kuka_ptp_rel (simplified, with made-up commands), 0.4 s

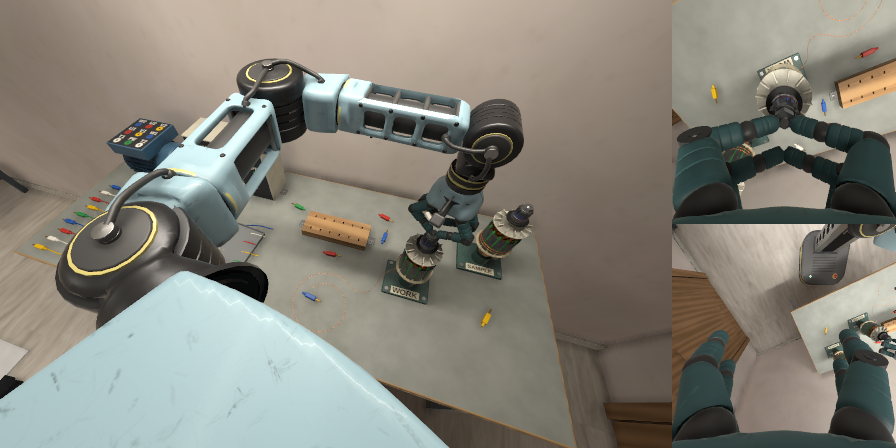R joints 24 145 4 91 -33 115 95, 273 -389 589, 0 0 -100, 0 100 0, 112, tips 19 -66 131, 19 66 131, -19 66 131, -19 -66 131. L joints 92 33 -91 101 -88 90 160, 454 88 229, 0 0 -100, -4 100 0, 8, tips 18 13 108, 19 -12 108, -19 -6 110, -19 7 110. Torso joints 773. Base. Head 42 54. Camera 107 48 644, 43 39 -81, 67 -74 0

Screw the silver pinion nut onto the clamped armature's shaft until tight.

L: PTP_REL {A1 -0.41, A2 -1.54, A3 0.42, A4 0.08, A5 -0.66, A6 0.38, A7 -30.82}
L: GRIP(0.0)
L: SET_thumb({thumb_x 0.0, thumb_y -2.0, thumb_z -1.0})
L: SET_index({index_x 0.0, index_y 3.7, index_z -2.3})
L: SET_middle({middle_x 0.0, middle_y 4.3, middle_z -2.1})
L: SET_ring({ring_x 0.0, ring_y -4.3, ring_z -2.0})
